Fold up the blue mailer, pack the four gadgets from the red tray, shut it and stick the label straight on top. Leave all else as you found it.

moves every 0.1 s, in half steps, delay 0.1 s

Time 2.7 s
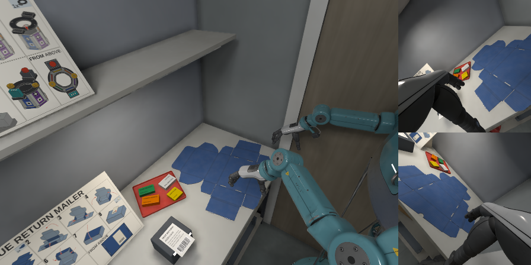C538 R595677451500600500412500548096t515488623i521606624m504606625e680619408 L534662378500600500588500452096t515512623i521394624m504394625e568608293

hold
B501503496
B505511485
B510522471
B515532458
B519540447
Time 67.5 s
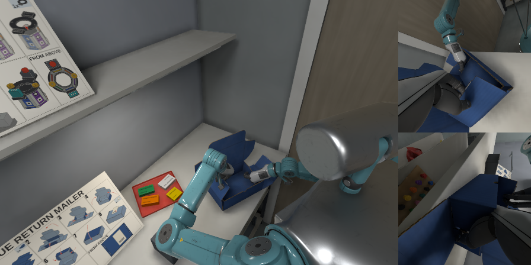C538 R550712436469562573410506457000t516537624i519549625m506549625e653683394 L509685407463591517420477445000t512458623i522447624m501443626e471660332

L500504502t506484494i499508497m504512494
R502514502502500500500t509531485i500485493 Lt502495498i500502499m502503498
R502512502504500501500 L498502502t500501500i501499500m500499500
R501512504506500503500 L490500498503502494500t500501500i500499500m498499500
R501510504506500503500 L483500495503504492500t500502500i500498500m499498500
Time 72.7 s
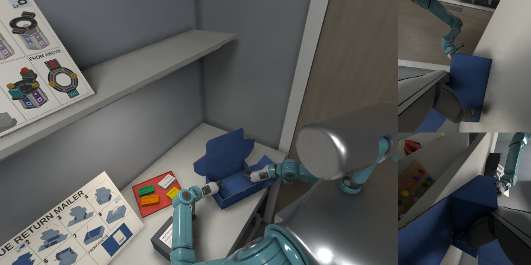C538 R549711437468557576410506458000t517538624i522551626m504550624e654684392 L502709415509573568407531479031t515476624i522428625m504431626e479679310

Lt500495500m500501500
Lt500499500m500502500
Lt501490497i500509498m500505498
Lt502480493i500516496m501509496
Lt502474490i500520494m501511495
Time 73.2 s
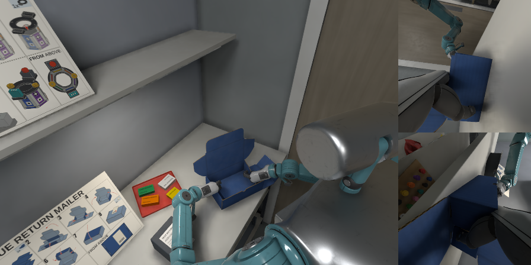C538 R549711437468556576410506458000t517538624i522551626m504550624e654684392 L501709415509573568407531479025t515471624i521429625m504433626e479679309

L500502502t502476491
L500508502500500502500m500510497
L499514504497500504500t502485496i499509498m500506499
L500518502497498506500t503483494i499510497m500506498
L498524502497494510500t504481493i499511497m500506497
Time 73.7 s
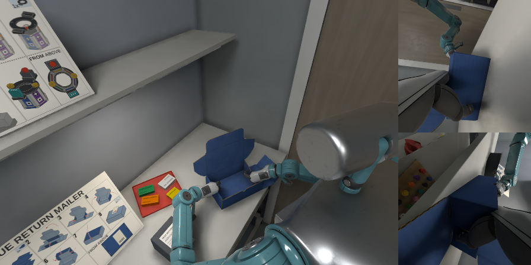C538 R549711437468556576410506458000t517538624i522551626m504550624e654684392 L501710415506574567407528478017t514467623i522435624m504437625e479678310

Rt499528487m501492496 L498530500494492513500t505479492i499512496m500507497
L498532498492490513500t504480493i499512497
L498530498495494509500i499509497
L500528500t505482494i500508498m500505499
hold
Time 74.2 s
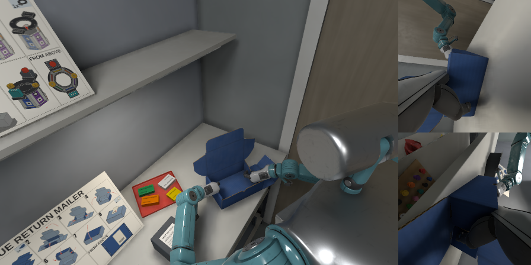C538 R549711437468556576410506458000t517538624i522551626m505550625e654684392 L500711415495577564407519469005t512461621i521442623m504441623e477678309

hold
Lt504488496i499506498m500504499
Lt501496499i499502500m500501500
Lt500501500i500499500m500499500
Lt500501500i500498500m500498500
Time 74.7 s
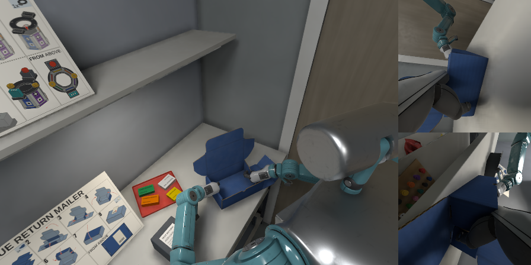C538 R549711437468556577410506458000t517538624i522550626m505550625e654684392 L500711415495577563407519469006t511462622i521441623m504441624e478678309

Lt501501500
hold
hold
L500524500501500504500
L498528500501498506500t501498499
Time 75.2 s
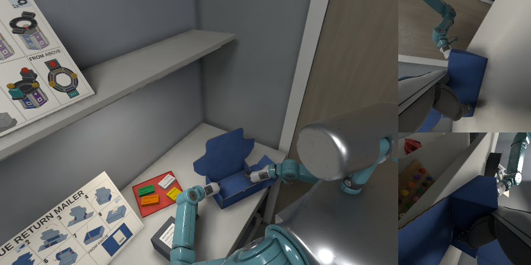C538 R549711437468556577410506458000t517538624i522550626m505550625e654684392 L500712415496578563407520470010t511464622i521439623m504439624e478678309

L498530500
L498532498501498508500
L498534498501498508500t501498499
L498536500501498508500
Li501500499
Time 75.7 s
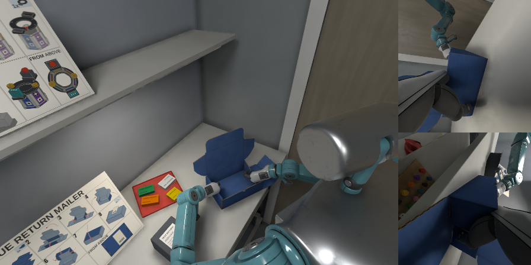C538 R549711437468556577410506458000t517538624i522550626m505550625e654684392 L500712415493578562407518467009t511463621i521439623m504439624e478678309

L498534500
hold
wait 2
Rt498520492i498487495m500495497 L498528500t501500500
Rt499506498i499496499m500498499 L498524500i499501501
Rt500499500i500501500m500501500 L498520502505502505500
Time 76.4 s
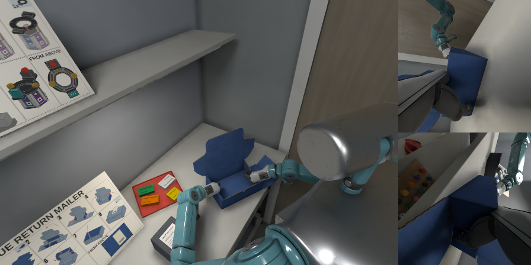C538 R549711437468556577410506458000t517538624i522551626m505550625e654684392 L500712414493579561407517467009t512463621i522439622m504439624e477677309

R501510504502500500500t500499500i500502500m500502500 L498516502
R508506503492502497500t500499500i500502500m500502500
R514500502481506493500t500499499i500502500m500503500 Lt499500501
R512480502473506492500t500495499i500508500m500507500
R508458499469502491500t499489500i500514500m500512500e490480539
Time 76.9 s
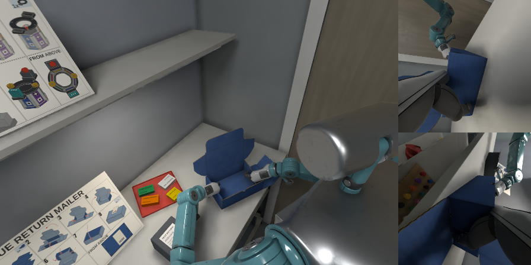C538 R552710436472564571409505460003t517535624i522553626m505553625e654682395 L500712415493578562407517468009t512463622i521440623m504439624e477678309

R504442499469498489500t499486500i499515500m499512500e485472548
R502434498467496489500t499491501i500512500m499513501e482468554
R508434501467494491500t499497500e484464552 Lt500499499
R521440505467494491500
R548460517471496493500 Li500501499
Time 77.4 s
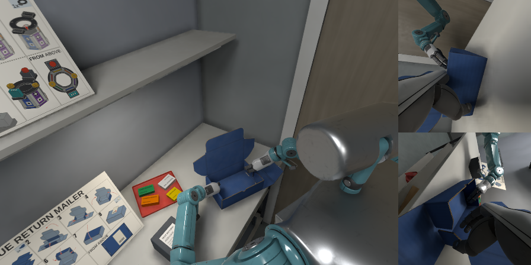C538 R554695435477584549410501456032t515523624i522570626m504570626e651674408 L500712415493578562407517468009t512463622i521440623m504439624e477678309

R574478532474496496500
R589494540476496498500 Li501501499
R591502540478496501500
R587520542483494505500
R577538538486492512500e545494470
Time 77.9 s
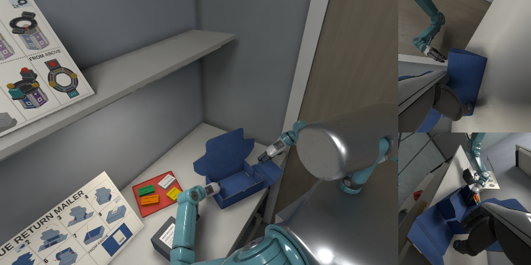C538 R575691443477593528412492453032t515524624i522571626m504570626e667664408 L500712415493578562407517468009t512463621i522440623m504439624e477678309

R549552526487492516500
R517556511489492521500 Li499500500
R492552499491494519500 Lt499500500
R483540495494494515500
R486524496
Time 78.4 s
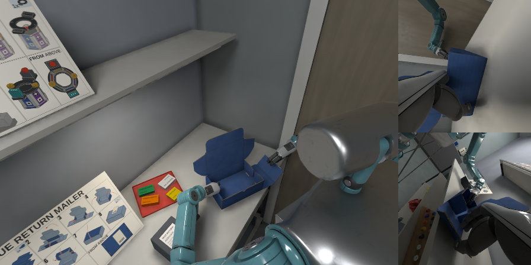C538 R582704446460590517418473449032t515524624i522571626m504570626e667670402 L500712415493578562407517468009t511463621i521440623m504439624e477677309

hold
hold
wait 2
Lt501500500
R497502504 Li500501501
hold
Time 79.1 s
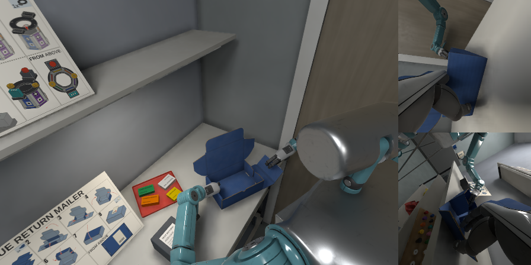C538 R581705445458589516419472448032t515524624i522571626m504570626e666671402 L500712415493578562407517468009t511463621i521440623m504439624e477677309

hold
hold
Rt500505500i499493499m500494499
Li501500499
Rm500494500
Rt500504500i500496500m500495500
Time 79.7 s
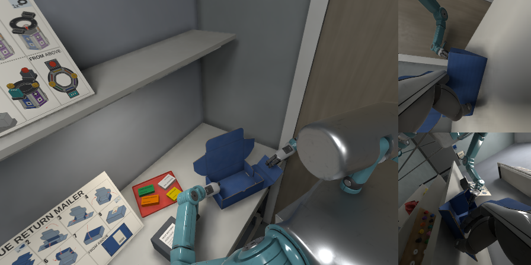C538 R581706446458589516419472448022t515528624i521564625m504565625e666671402 L500712415493578562407517468009t512463621i521440623m504439624e477677309

Rt500504500i500496500m500496500
Rm500495500
Rt500504500i500496500m500495500 Li499501500
Rt500504500i500496500m500495500
Rt500504500i500496500m500495500
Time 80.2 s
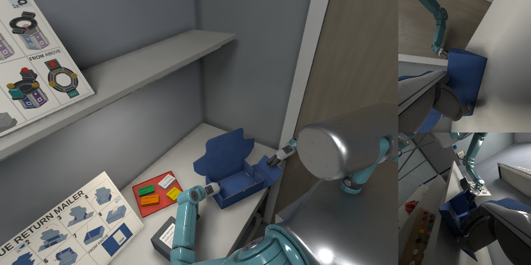C538 R581706446458589516419472448010t515533624i521559625m504558625e666671402 L500712415493578562407517468009t512463621i521440623m504439624e477677309

Rt500504500i500496500m500495500
Rt500504500i500496500m500495500
Rt500504500i500496500m500495500
Rt500499500i500495500 Li500500499
Rt500505498i500497499m500499499
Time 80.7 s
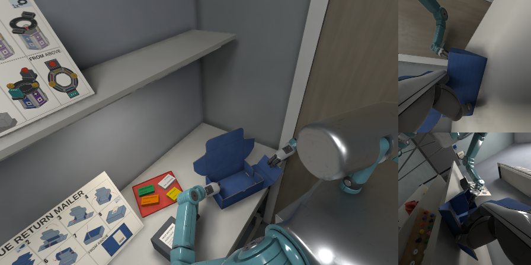C538 R581706446458589516419472448002t515536625i521555626m504551626e666671402 L500712415493578562407517468009t512463621i521440623m504439624e477677309

Rt501516494i499491496m500497497
Rt503526489i499486493m500494496
Rt503526489i499484492m500493496
Rm500492496
Li500501501
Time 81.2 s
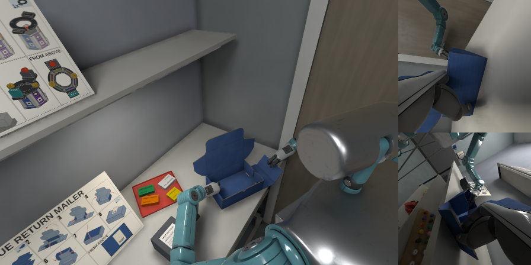C538 R580706446458589516419471448000t516539624i522553625m504550624e666671402 L500712415493578562407517468009t512463621i521439622m504439624e477677309

hold
hold
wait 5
R496492499501502496500
R488474496503504490500 Li501501499
R477460490508506485500
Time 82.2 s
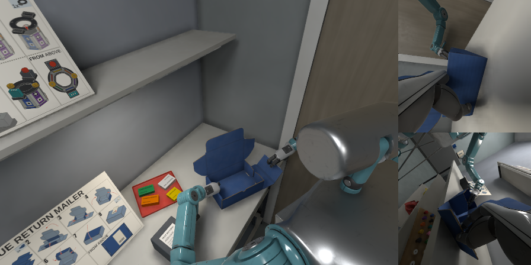C538 R580703445461590517418474449000t516539624i522553625m503550624e666670403 L500712415493578562407517468009t512463621i521440623m504439624e477677309

R470452487509506481500
R462452484509508481500
R458454481509508481500 L500518500
R453458477509508481500 Li499501500
R449464476509508481500
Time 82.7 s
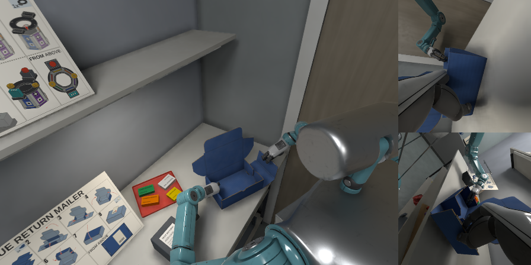C538 R570691441479594528412494454000t515540623i522552624m503552625e661666410 L499712415493578563407518468009t512463621i522439623m504439624e477677309

R447470476509508483500t502523489m502489494
R445476473509508483500
R441484473507508481500
R439490473507508481500
R443496473509506483500
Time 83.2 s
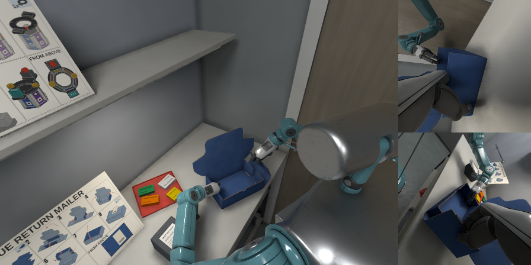C538 R557686434498593536409513461000t514540623i522551624m504554626e642665418 L500712415493578562407518468009t512463621i521440623m504439624e477677309

R449500476508506485500t504522491m501486493
R462502484505506491500
R481502493501502496500
Rt506523490i498488494m505485491
R500502502500500500500 Lt500499500
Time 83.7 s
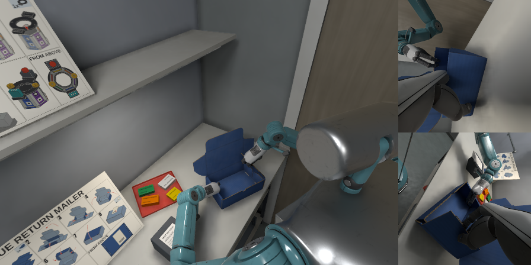C538 R549685430506591540409522464000t512539623i522550624m501554626e631665419 L500712415493578562407517468009t512464621i521440623m504439624e477677309

hold
hold
Rt503512496i499494498m503492496
Rt501500500i501500500m500499500 Li500500499
Rt500499500i500501500m500501500
Rt500498500i500502500m499501500 Lt499499499
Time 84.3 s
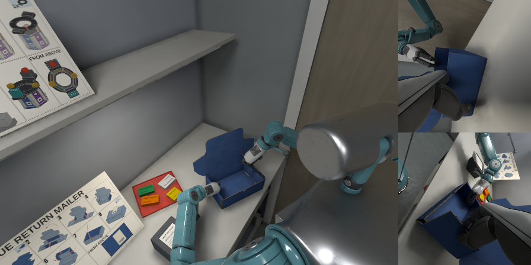C538 R549686430506591540409522464000t512538624i521551624m501554626e631665419 L500712415493578562407517468009t512463622i521440623m504439624e477677309

Rm499502499
Rt500498500i500503500m499503499
Rt501492500i500510500m500510499 Li500500501
Rt503484500i500516501m501514499 Lt500499500
Rt504483499m503512499
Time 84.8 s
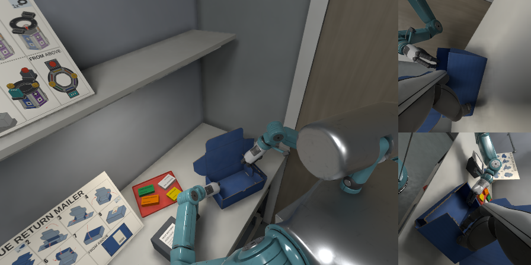C538 R549686430506591540409522464008t512533624i521555624m500559626e631665419 L500712415493578562407517468009t511463621i521439622m504439624e477677309

Rt504486499i500509501m503507500
Rt503492499m503502500
Ri500502500
R503502505498500502500t501500500
R511500508497498504500t500502501 Li500501500
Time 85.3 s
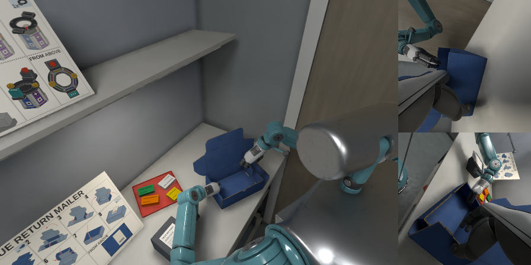C538 R549686430506591540409522464041t517514623i521570625m504570625e632665419 L500712415493578562407517468009t511463621i521439623m504439624e477677309

R516498513497496506500t499504501
R518498515497496508500t499505501
R522498515495496507500t499505501 Lt501499500
R526496516495496509500t499505500
R531494519494494513500t499503500
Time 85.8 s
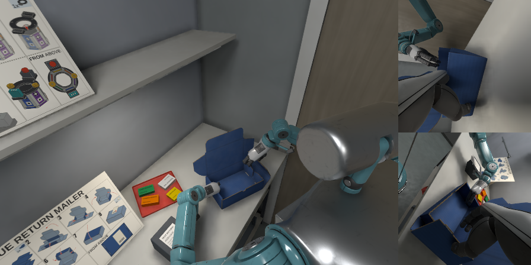C538 R554685433499593537409515460036t516519624i521570625m504570625e640665418 L500712415493578562407517468009t511463621i521440623m504439624e477677309

R537488520491494517500
R543478525491492519500
R546468529492490523500t500501500 Li501500499
R549474534498488528500t500502500
R551496540506488529500e568504464
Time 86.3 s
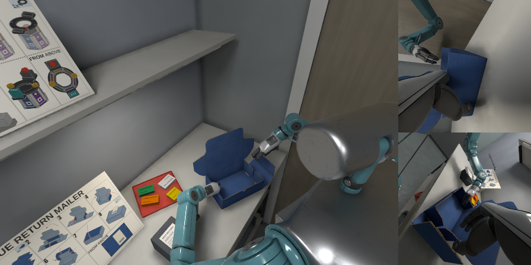C538 R565679439479593530412496453034t515521624i521570625m504570625e657662415 L500712415493578562407517468009t511463621i521440623m504439624e477677309

R552514544512488530500e564512455
R554522547516488531500 Li499501500
R548536544514490528500
R535562534511494520500
R521574521508496511500
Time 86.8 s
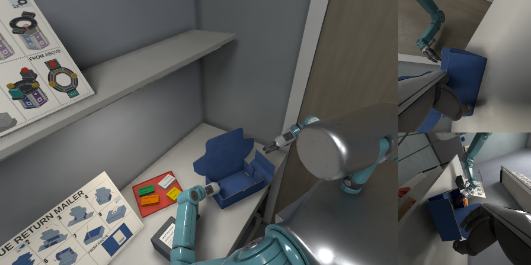C538 R577684450452580536421478443032t515523624i521570625m504570625e669667403 L500712415493578562407517468009t511463621i521440622m504439624e477677309

R511568510503498505500
R504548503
R498524500
R498506502 Li500500501
hold
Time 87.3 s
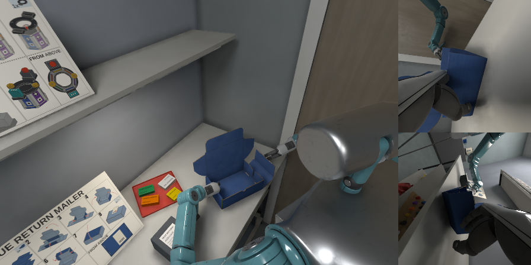C538 R579696452449577537422476442032t515523624i521570625m504570625e668671400 L500712415493578562407517468009t511463621i521440623m504439624e477677309

hold
R483512493
R466518485 Lt500499499
R453506479
R449488476 Li500501499
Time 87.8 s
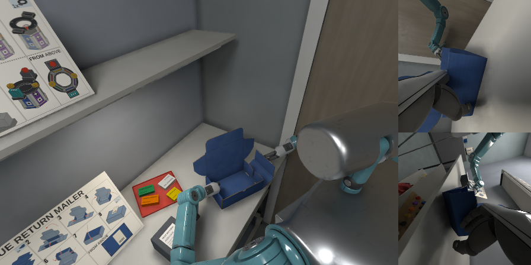C538 R575698450449578537422477442032t515523624i521570625m504570625e665673400 L500712415493578562407517468009t511463621i521439624m504439624e477677309

R445478473
R445476473
R443482473m500501501 Lt500498500
R440492471
R440502471
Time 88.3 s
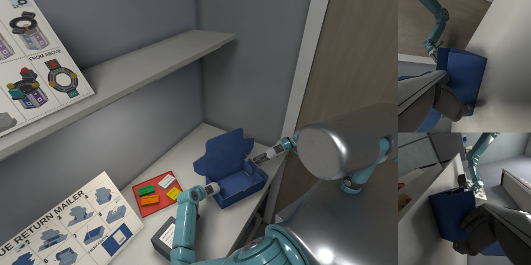C538 R560693443449578537422477442032t515523624i521569625m504570625e658675402 L500712415493578562407517468009t511463621i521440623m504439624e477677309

R445514473
R462532484500498502500i500503501 Li501500500
R479548495499498504500i501504501
R491554503499496506500i501503501
R498552510499494508500
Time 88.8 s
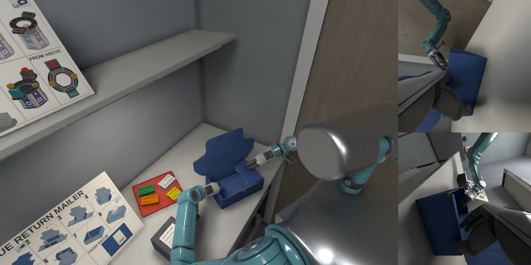C538 R550699438447577536423475441033t515523624i521571625m504571626e652680400 L500712415493578562407517468009t511463621i522440623m504439624e477677309

R500550516498494510500
R499542518500494510500 Li499500500
R500526512i500498500 Lt501498499
Ri500497500
Ri500496499
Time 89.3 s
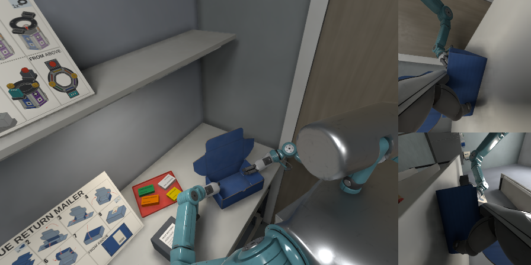C538 R549709440440573533428469437034t515523624i521574626m504571626e649682398 L500712415493578562407517468008t512462621i521439623m504439624e477677309

Ri500495499
R500502502500500500500i500495499
Ri500495499
Rt500502500i500497499m500496499
Rt500505500i500499500m500494500 Li500501500
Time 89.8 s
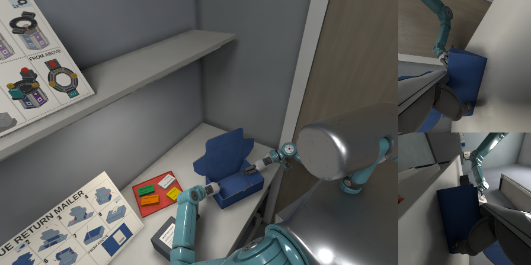C538 R549709440440573533428469437033t515523624i522572626m504570626e649682398 L500712415493578562407517468008t512462621i521439623m504439624e477677309

hold
Rt500504500m500499500
Rt500504500i499499500m500500499 Lt500498499
hold
Rt500504499i499494499m500495499
R500502502t501514496i500487497m501491498 Lt500498500
Rt502523492i500481495m501488497
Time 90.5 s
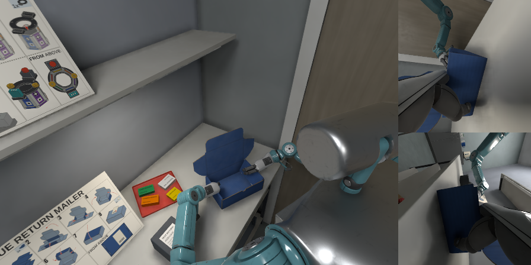C538 R550709440440573533428469437026t515529624i521572626m504567626e649682398 L500712415493578562407517468008t512462621i521440623m504439624e477677309

Rt502525491i500482495m501489496
Rt503525491i499483495m500490496
Rt503521492i499486496
Rt502516495i499490498m500493498 Li500500499
hold
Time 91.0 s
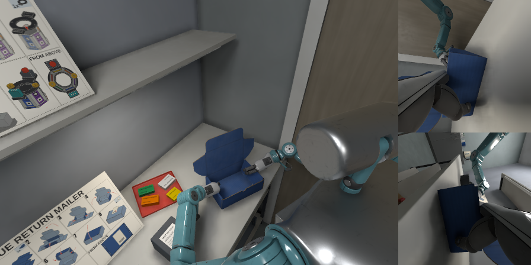C538 R550709440440573534428470438019t515532624i521567625m504564625e650682398 L500712415493578562407517468008t511462621i521440623m504439624e477677309

Lt500499499
Ri499490497
R498502502
R498508502500500500500
R500514502500500498500
R500522500503504492500t503518494i500490497m500493497 Li501501501
R502526500504508488500t504520493i500488497m500492497
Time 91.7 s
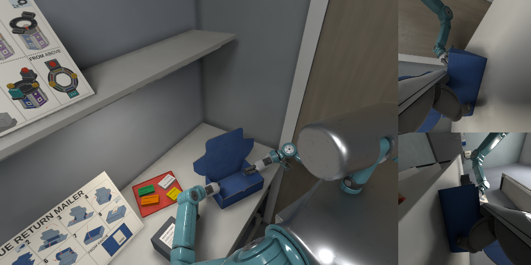C538 R550709441441573535427471438017t514532623i521566625m504563625e649682398 L500712415493578562407517467009t511463621i521439622m504439624e477677309

R504530501506510487500t505522492i500488496m500492497 Lt500498500
R504534501506510485500t506521492i500489496m500492497 Li500501500
R504532501504506488500t505519492i499490496m500494497
Rt506517493 Li499501500
hold
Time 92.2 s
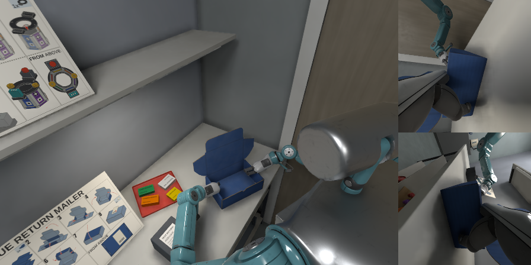C538 R551711441452577542420480444004t511539621i520559622m504559623e651681398 L500712415493578562407517467008t511463621i521440623m504439624e478677309

hold
Rt503508497i500497499m500498499
Rt501500500i501500500m500499500 Lt501498499i500500499
Rt500499500i500501500m500501500
R500526500t501499500i500501500m500501500
R500526500504500499500
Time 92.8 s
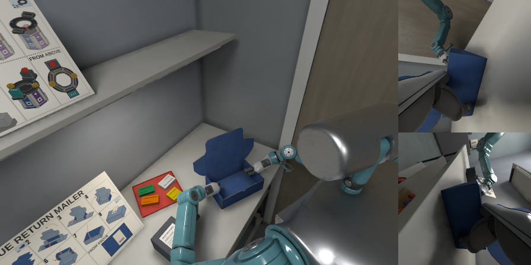C538 R551712441452577541420480444008t510537621i520560622m504560623e650681398 L500712415493578562407517467008t512462621i521439623m504439624e477677309

R502526502
R502528502507502497500
R504530503507502495500t501502500 Li500501500
R504532503507502495500
R504534503509502495500
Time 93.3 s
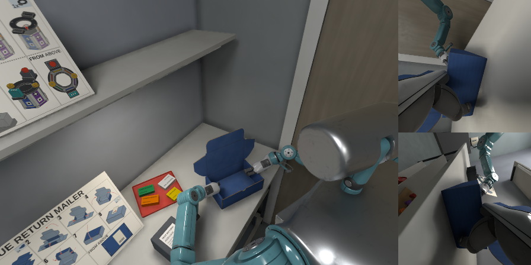C538 R551712441454578542418482445008t511537621i520561623m504561623e650681398 L500712415493578562407517467008t512462621i521439623m504439624e478677309

hold
hold
R502534502
Lt500499500
Rt501501499
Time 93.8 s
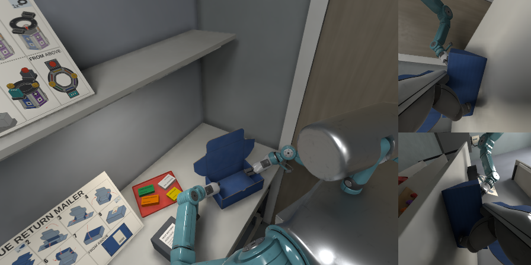C538 R551712441455579543418483446008t511538622i520561623m504561624e650681398 L500712415493578562407517467008t512462621i521440623m504439624e478677309

Ri500499500
hold
hold
R502524502t504496502i501505502m501502501 L502510500t500501500i500498500m500498500
R502516502508498499500t505505499i500499500m501499500 L504500503500500502500t502511502i500489502m500491501
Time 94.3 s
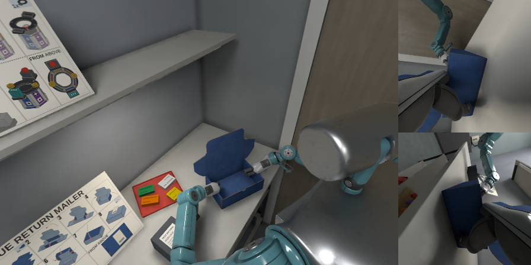C538 R551712441456579543418483446009t512538621i520561623m504561624e650681398 L500712415493578562407517467009t511463621i521439623m504439624e477677309

R500510502t505515496i500492498m500495499 L504478503498498502500t503516503i500485502m500490501
R500504502506498501500t503520493i500488496m500493498 L504450501496498501500t503515503i500485502
R500504500i500490497m500493498 L502422498494496501500t502508502i500495501m500496501
R498504500t502518493i500489497m500492498 L497408491490494500500i500502500
R494504501m500492497 L486416476486486498500i500504500
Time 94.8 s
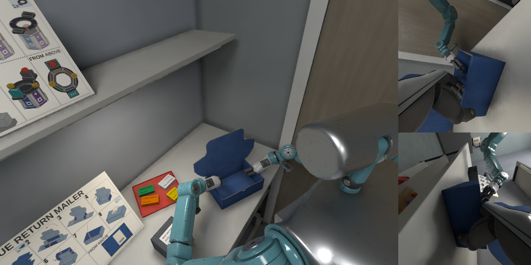C538 R551712441455578543418484444004t516541622i521560623m504560625e651681398 L500697414490582557408514464037t515479625i521425625m504429625e473673311

R490504502t502518492i499488496m500491496 L476434460481478495500m500499500
R485504504t502519492i499487496m501490496 L467450448479474493500
R483504504502498500500 L466458446479472493500
R477504505 L461464450479472493500
R469506507502496502500 L456468457483476495500
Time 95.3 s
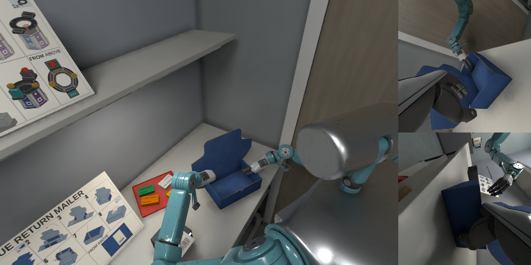C538 R547712442454578543419484443004t516540622i521559624m505559625e647681400 L491683400483591538420510441036t515479625i521428625m504428625e465665305

R456506509502496500500 L453482475488482496500
R444506512502494500500t502521491i499489495 L451494490494490499500
R444506512502494500500 L454500499498494500500
R452504509502496500500 L459502502500494500500
R471504506502498500500 L478502501
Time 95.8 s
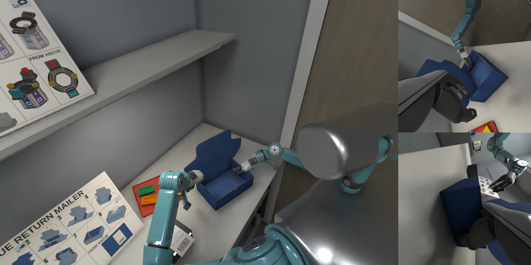C538 R535712444452578541422483439004t515540623i521558624m505559625e634681404 L479680397481593532427508432036t515479625i521428625m504428625e462661301

L492502501
hold
hold
R508504503 L489508494503490492500t500505499i500495500m500495500
R515504506 L476514488505478483500t500511499i500489500m500489500
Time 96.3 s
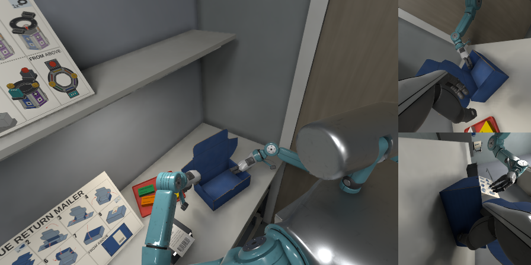C538 R533712445451577541423483439004t515540623i521558624m505559625e633681404 L478681396482593532429510430037t515479625i521427625m504427625e462661299

R523504508 L470516485505472479500t500516500i500484500m500485500
R525504508502498500500 L469516489506472477500t500518500i500483500m500483500
R525504508 L469516493504470476500i500488500
R523504508 L468516497504470476500
R516504504 L467516501503470478500
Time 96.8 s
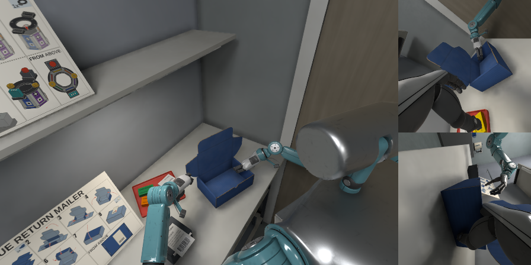C538 R539712447451577541423484438004t515540623i521559624m505559625e638680404 L470685394494594532454526415078t515499624i521407625m504407625e464663290

L469516505503472478500
L468516511503472478500
L469516518502470476500
L468514521502470476500
L470514526501472478500
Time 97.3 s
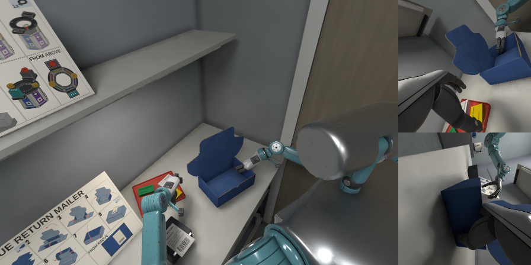C538 R540712447452577541423484439004t515540623i521559624m505559625e638680404 L462689397505594534485535407079t515501624i521406625m504407625e466667290

L471512530501472478500
L471512534501470478500
L470514536501470478500
L472514538499470478500
L474512540499470478500
